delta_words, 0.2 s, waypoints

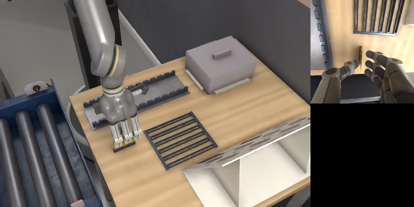R -109 794 572, 5 99 -10, 45 -11 -88, 16, tips 0 -21 175, 30 18 178, 0 19 178, -30 19 178. Base. Camera 1714, -1 75 66, 100 1 0

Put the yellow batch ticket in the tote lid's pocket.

R down 12 tipaway 0 open 1t500500500i500500500m500500500r500500500 B500500500
